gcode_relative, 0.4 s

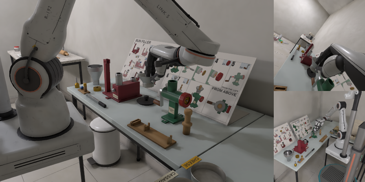R 473 9 192, 6 54 -84, 10 84 54, 0, tips 21 56 176, 34 76 178, 8 77 177, -14 61 80, -31 59 72. Base. Camera 14 -672 435, 47 81 -35, 87 -50 0

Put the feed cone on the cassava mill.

G91 G1 X48.4 Y-51.2 Z38.2 A-0.2 B-0.1 C-11.0 S0.0
